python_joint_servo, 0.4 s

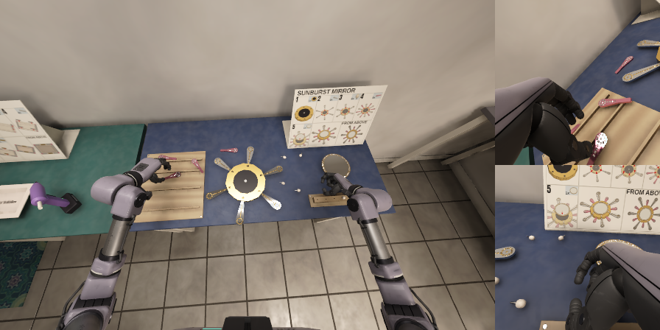R joints -10 33 108 45 -57 32, 443 -346 46, 0 51 -86, 97 -22 -13, 11, tips 15 28 108, 22 64 110, 5 43 74, -11 40 66, -27 38 60. L joints -6 33 121 34 -64 2, 471 351 134, 14 -3 -99, -96 26 -14, 34, tips 15 -22 125, 23 -72 125, 5 -71 125, -11 -40 66, -27 -38 59. Torso joints 634. Base. Head 0 66. Camera 219 0 786, 41 0 -91, 0 -100 0
right.servo_j([-0.178, 0.583, 1.891, 0.779, -0.994, 0.551])
right.gripper.move(0.011)
right.move_thumb(0.015, 0.028, 0.108)
right.move_index(0.022, 0.064, 0.110)
right.move_middle(0.005, 0.043, 0.074)
right.move_ring(-0.011, 0.040, 0.066)
right.move_little(-0.027, 0.038, 0.060)
left.servo_j([-0.106, 0.584, 2.111, 0.586, -1.125, 0.043])
left.gripper.move(0.034)
left.move_thumb(0.015, -0.022, 0.125)
left.move_index(0.023, -0.072, 0.125)
left.move_middle(0.005, -0.071, 0.125)
left.move_ring(-0.011, -0.040, 0.066)
left.move_little(-0.027, -0.038, 0.059)
torso.move(0.634)
base.move(0.000, 0.000, 0.000)
head.move(0.001, 1.150)

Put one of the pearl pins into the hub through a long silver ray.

right.servo_j([-0.180, 0.593, 1.892, 0.785, -0.990, 0.553])
right.gripper.move(0.010)
right.move_middle(0.005, 0.043, 0.075)
right.move_ring(-0.011, 0.040, 0.067)
right.move_little(-0.027, 0.037, 0.059)
left.servo_j([-0.104, 0.573, 2.112, 0.580, -1.131, 0.040])
left.gripper.move(0.035)
left.move_middle(0.005, -0.072, 0.125)
left.move_little(-0.027, -0.038, 0.058)
base.move(0.002, 0.088, 0.056)
